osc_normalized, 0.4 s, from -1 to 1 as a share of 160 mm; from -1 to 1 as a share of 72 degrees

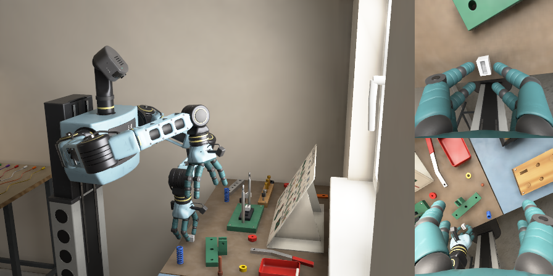R 512 -200 1061, 16 -6 -98, -34 -94 0, 112, tips 19 -66 131, 19 66 131, -19 66 131, -19 -66 131. L 368 -33 806, 1 11 -99, -11 -99 -11, 27, tips 19 22 131, 19 -22 131, -19 -22 131, -19 21 131. Base. Camera 987 -1453 1581, -34 90 -26, 94 34 -2

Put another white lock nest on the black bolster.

[0.000, 0.000, 0.000, 0.000, 0.000, 0.000, -1.00, 0.000, 0.000, 0.000, 0.000, 0.000, 0.000, 0.000, 0.000, 0.000, 0.000, 0.000, 0.000, 0.001, 0.000, -0.005, 0.000, 0.000, 0.000, 0.55, 0.000, -0.015, 0.000, 0.000, 0.015, 0.000, 0.000, 0.011, -0.001, 0.000, -0.009, 0.000, 0.000, 0.000, 0.000]
